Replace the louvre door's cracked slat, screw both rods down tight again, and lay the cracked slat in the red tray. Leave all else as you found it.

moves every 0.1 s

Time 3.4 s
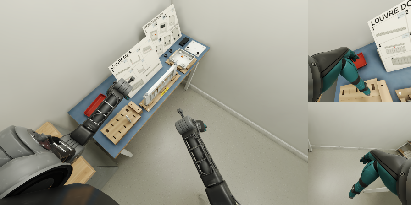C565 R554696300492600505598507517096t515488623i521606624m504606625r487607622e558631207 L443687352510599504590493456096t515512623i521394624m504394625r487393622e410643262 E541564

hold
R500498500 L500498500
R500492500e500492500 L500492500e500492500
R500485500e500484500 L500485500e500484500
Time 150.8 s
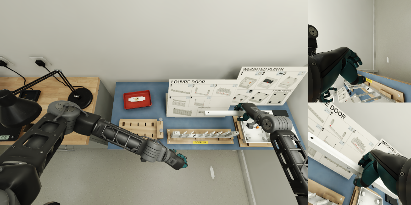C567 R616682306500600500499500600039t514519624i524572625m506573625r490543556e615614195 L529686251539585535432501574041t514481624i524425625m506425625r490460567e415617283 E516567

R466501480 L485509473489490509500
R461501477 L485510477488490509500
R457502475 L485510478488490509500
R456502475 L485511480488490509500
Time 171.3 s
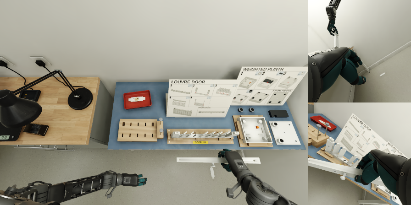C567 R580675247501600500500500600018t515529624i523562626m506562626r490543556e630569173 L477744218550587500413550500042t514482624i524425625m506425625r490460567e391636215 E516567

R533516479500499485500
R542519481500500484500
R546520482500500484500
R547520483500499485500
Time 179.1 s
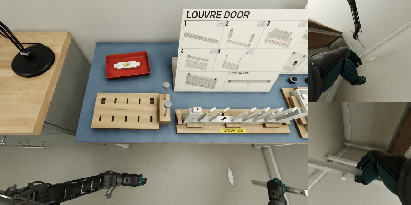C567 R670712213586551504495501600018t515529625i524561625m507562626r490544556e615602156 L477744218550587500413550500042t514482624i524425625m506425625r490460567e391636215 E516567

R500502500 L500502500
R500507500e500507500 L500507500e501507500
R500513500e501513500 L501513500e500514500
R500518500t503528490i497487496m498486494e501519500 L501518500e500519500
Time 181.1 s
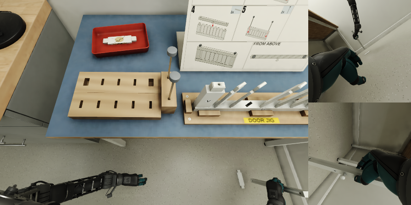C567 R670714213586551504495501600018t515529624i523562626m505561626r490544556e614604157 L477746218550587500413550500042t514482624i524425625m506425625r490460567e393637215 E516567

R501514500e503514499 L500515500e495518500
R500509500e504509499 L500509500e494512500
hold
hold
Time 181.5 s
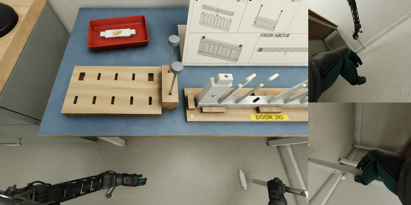C567 R669712213586551504495501600018t515529624i523562626m505561626r490544556e615602156 L477744218550587500413550500042t514482624i524425625m506425625r490460567e391636215 E516567

R501500500
hold
Rt502530489
R500501500
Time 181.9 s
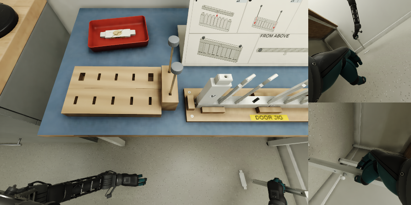C567 R670712213586551504495501600018t515529624i523562625m505561626r490544556e615602156 L477744218550587500413550500042t514482624i524425625m506425625r490460567e391636215 E516567

R500503500
R500505500
R500506501
R499506501
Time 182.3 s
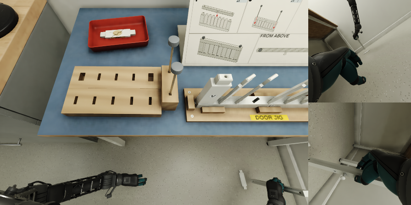C567 R670714213586551504495501600018t515529625i523562625m505561626r490544556e614604157 L477744218550587500413550500042t514482624i524425625m506425625r490460567e391636215 E516567

R499506500
R500506500
R500506500
R500506500
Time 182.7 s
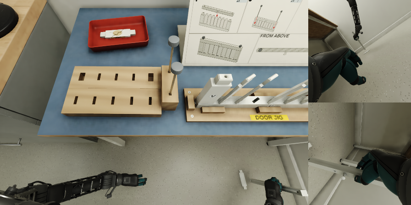C567 R670717213586551504495501600018t515529625i523562625m505561626r490544556e612607157 L477744218550587500413550500042t514482624i524425625m506425625r490460567e391636215 E516567

R500505500
R500505501
R500506501
R500506500
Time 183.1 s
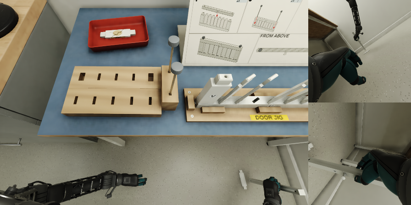C567 R670719214586551504495501600018t515529625i523562625m505561626r490544556e611610158 L477744218550587500413550500042t514482624i524425625m506425625r490460567e391636215 E516567

R500506500
R500506500
R500506500t501529489
R500505500
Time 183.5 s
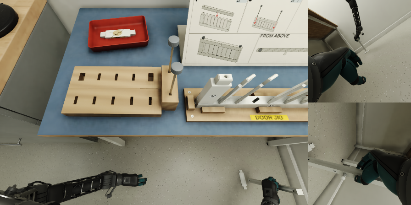C567 R670722214586551504495501600018t514529624i523562625m505561626r490544556e609612159 L477744218550587500413550500042t514482624i524425625m506425625r490460567e391636215 E516567

R500505500
R500505500
R500504500
R500503500
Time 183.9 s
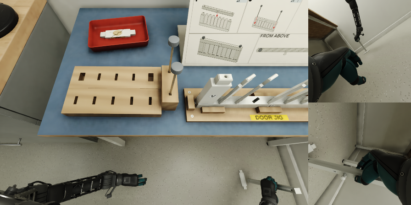C567 R670724214586551504495501600018t514529624i523562625m505562626r490544556e608615160 L477744218550587500413550500042t514482624i524425625m506425625r490460567e391636215 E516567

R501502500
R500502500
hold
R500501500
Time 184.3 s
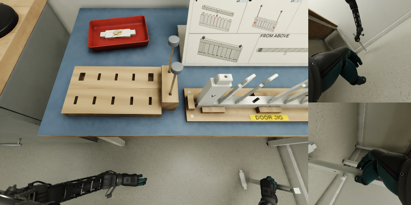C567 R670724214586551504495501600018t514529624i523562625m505562626r490544556e607615161 L477744218550587500413550500042t514482624i524425625m506425625r490460567e391636215 E516567

R500501500
R500502500
hold
R500501500
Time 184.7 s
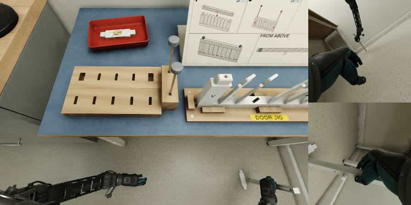C567 R670725214586551504495501600018t514529624i523562625m505562626r490544556e607616161 L477744218550587500413550500042t514482624i524425625m506425625r490460567e391636215 E516567

R500501500
R500502500
hold
R500501500
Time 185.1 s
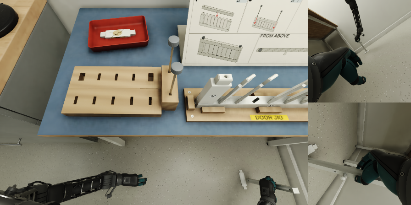C567 R669726214586551504495501600018t514529624i523562625m505562626r490544556e607617162 L477744218550587500413550500042t514482624i524425625m506425625r490460567e391636215 E516567

R501501500
R501501500
R500501500
R500502500
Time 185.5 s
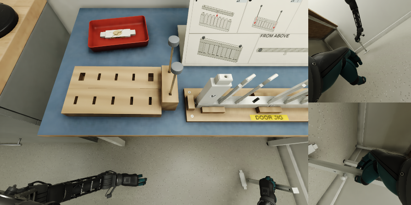C567 R670726214586551504495501600018t514529624i523562625m505562626r490544556e606617162 L477744218550587500413550500042t514482624i524425625m506425625r490460567e391636215 E516567

hold
R500501500
R500501500
R500502500
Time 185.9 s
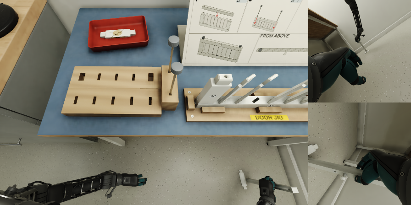C567 R670727214586551504495501600018t514529624i523562625m505562626r490544556e606618162 L477744218550587500413550500042t514482624i524425625m506425625r490460567e391636215 E516567

hold
R500500500
hold
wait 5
R499499499
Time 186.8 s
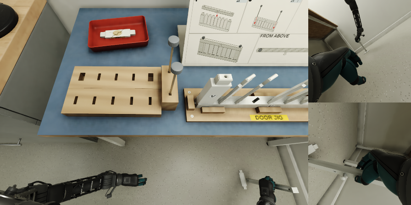C567 R670727214586551504495501600018t514529624i523562625m505562626r490544556e606618163 L477744218550587500413550500042t514482624i524425625m506425625r490460567e391636215 E516567

R499498500
R499498501
R499499503
R497500503
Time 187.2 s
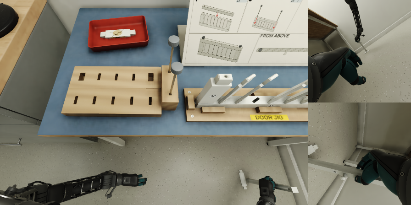C567 R669727214586551504495501600018t514529624i523562625m505562626r490544556e606618162 L477744218550587500413550500042t514482624i524425625m506425625r490460567e391636215 E516567

R496500503
R496500501
R497500500
R498500500
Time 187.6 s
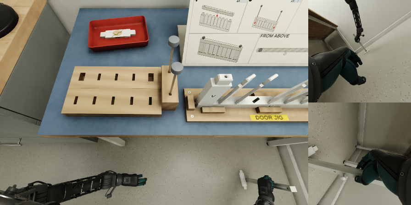C567 R668727215586551504495501600018t514529624i523562625m505562626r490544556e606618162 L477744218550587500413550500042t514482624i524425625m506425625r490460567e391636215 E516567

hold
hold
B499501500
B497507500
B495520500
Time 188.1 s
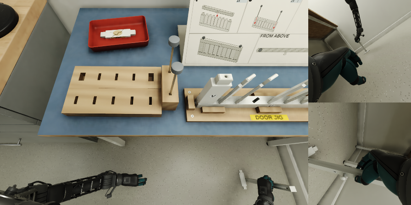C567 R668726215586551504495501600018t514529624i523562625m505562626r490544556e605618162 L478744218550587500413550500042t514482624i524425625m506425625r490460567e391636215 E516567

B491534500
B487546501
B485554501
B484558501
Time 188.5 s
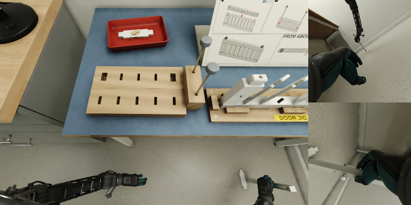C567 R667727215586551504495501600018t514529624i523562625m505562626r490544556e606618162 L477744218550587500413550500042t514482624i524425625m506425625r490460567e391636215 E516567

B484558501
B485553501
B487545500
B491534500
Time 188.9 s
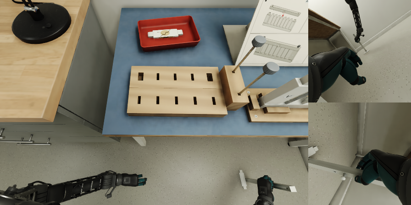C567 R667727215586551504495501600018t514529624i523562625m505562626r490544556e606618162 L477744218550587500413550500042t514482624i524425625m506425625r490460567e392636215 E516567

B495521500
hold
hold
hold
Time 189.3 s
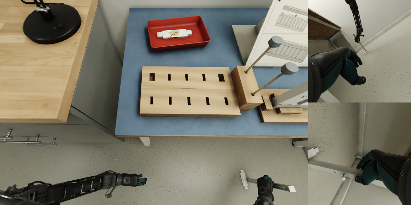C567 R667727215586551504495501600018t514529624i523562625m505562626r490544556e606618161 L477744218550587500413550500042t514482624i524425625m506425625r490460567e391636215 E516567

hold
hold
hold
hold
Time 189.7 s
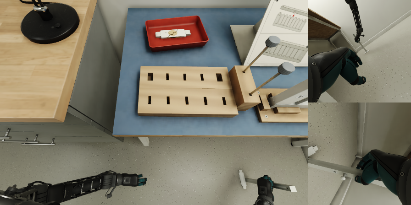C567 R667727215586551504495501600018t514529624i523562625m505562626r490544556e606618162 L477744218550587500413550500042t514482624i524425625m506425625r490460567e391636215 E516567

hold
hold
hold
hold
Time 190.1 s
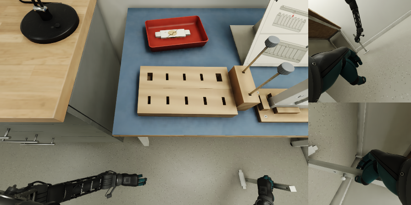C567 R668727215586551504495501600018t514529624i523562625m505562626r490544556e606618162 L478744218550587500413550500042t514482624i524425625m506425625r490460567e391636215 E516567

B499504500
Rt503529489i498485494m501484492 B497511500
B495518500
B493524500
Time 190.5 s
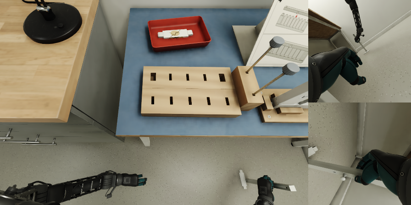C567 R668726215586550504495501600018t514528624i523561625m507562626r490544556e604618162 L478744218550587500413550500042t514482624i524425625m506425625r490460567e389636215 E516567

Ri498486495m498485493 B492530500
B490536500
B488541500
B487547500
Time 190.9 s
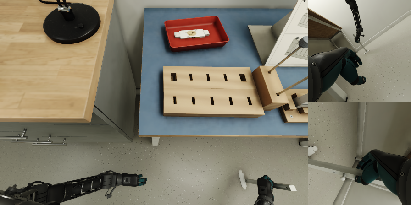C567 R668727215586551504495501600018t514528624i523561625m506562626r490544556e606618162 L478744218550587500413550500042t514482624i524425625m506425625r490460567e391636215 E516567

B486552500
B485556500
B484559500
Rt504529490 B483563500
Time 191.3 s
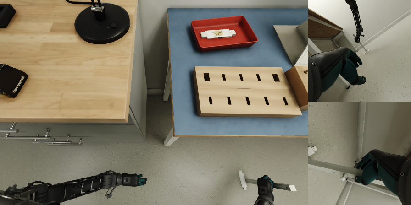C567 R667727215586551504495501600018t514528624i523561625m506562626r490544556e606618162 L477744218550587500413550500042t514482624i524425625m506425625r490460567e391636215 E516567

B482566499
B481568499
B481569500
B481570500
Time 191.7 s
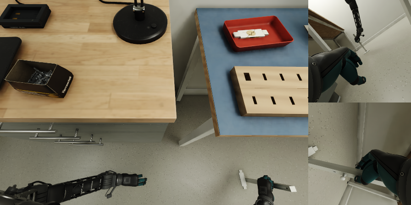C567 R667727215586551504495501600018t515528625i523561625m506561626r490544556e606618162 L477744218550587500413550500042t514482624i524425625m506425625r490460567e391636215 E516567

B480570500
B480570500
Rt503528490i498487495m499486493 B481569500
B482568500
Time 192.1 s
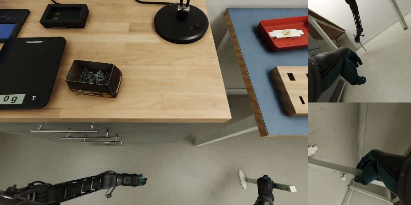C567 R667727215586551504495501600018t515528625i523561625m506561626r490544556e606618162 L477744218550587500413550500042t514482624i524425625m506425625r490460567e391636215 E516567

B482565500
Rt503529489 B483562500
B484559500
Rt504530489i498486495 B484555500
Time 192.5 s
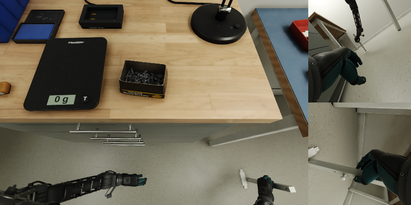C567 R667727215586551504495501600018t515528625i523561625m506561625r490544556e606618162 L477744218550587500413550500042t514482624i524425625m506425625r490460567e391636215 E516567

B486551499
B488546499
B489540500
B490534500
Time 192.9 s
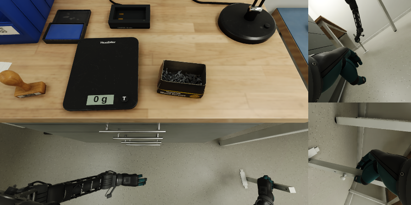C567 R667727215586551504495501600018t515528625i524561625m506561625r490544556e606618162 L477744218550587500413550500042t514482624i524425625m506425625r490460567e392636215 E516567

B492529500
B494523500
B495516500
Rt502529489 B497509500
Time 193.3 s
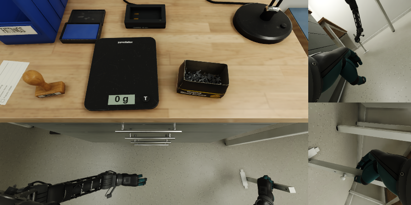C567 R667727215586551504495501600018t515528625i524561625m506561625r490544556e606618162 L477744218550587500413550500042t514482624i524425625m506425625r490460567e392636215 E516567

hold
hold
hold
hold
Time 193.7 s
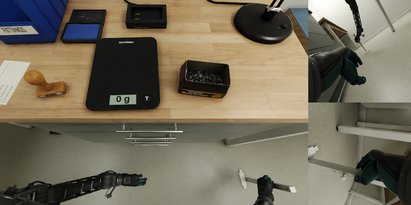C567 R668727215586551504495501600018t515528625i524561625m506561625r490544556e606618162 L478744218550587500413550500042t514482624i524425625m506425625r490460567e391636215 E516567

hold
R502493500 L493505501500499504500
R508484500 L489512503499498508500
R509472500 L485518504499496512500
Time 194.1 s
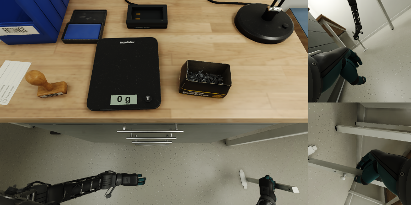C567 R669724215586551504495501600018t515528625i524561625m506561625r490544556e608615160 L475746219545589501411545498042t514482624i524425625m506425625r490460567e391636215 E516567

R504464500 L482523505499495515500
R498463500 L478525505498495517500
R495467500 L476526506498495518500
R495475501 L476526507498495518500
